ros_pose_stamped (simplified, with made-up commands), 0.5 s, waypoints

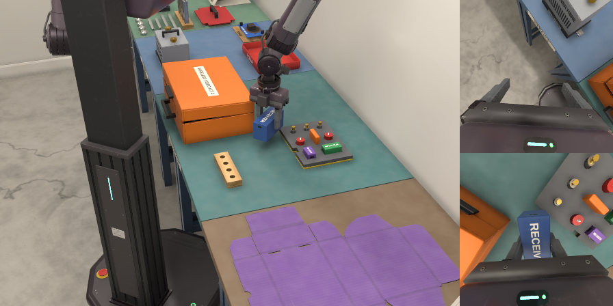R 204 -348 874, 0 0 -100, -12 -99 0, 48. L 338 336 970, 34 0 -94, 0 -100 0, 110. Base. Camera -1229 -908 1817, 74 36 -57, 42 -91 -3
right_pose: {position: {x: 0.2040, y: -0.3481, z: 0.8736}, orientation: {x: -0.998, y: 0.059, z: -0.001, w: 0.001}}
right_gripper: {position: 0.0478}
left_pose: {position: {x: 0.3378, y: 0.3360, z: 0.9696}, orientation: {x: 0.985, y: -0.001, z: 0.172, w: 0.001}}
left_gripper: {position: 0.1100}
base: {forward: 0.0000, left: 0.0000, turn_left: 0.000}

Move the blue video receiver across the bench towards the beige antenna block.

right_pose: {position: {x: 0.1612, y: -0.3197, z: 0.8506}, orientation: {x: -0.998, y: 0.060, z: 0.000, w: 0.001}}
right_gripper: {position: 0.0378}
left_pose: {position: {x: 0.3378, y: 0.3360, z: 0.9695}, orientation: {x: 0.985, y: -0.001, z: 0.172, w: 0.001}}
base: {forward: -0.0001, left: 0.0000, turn_left: 0.000}
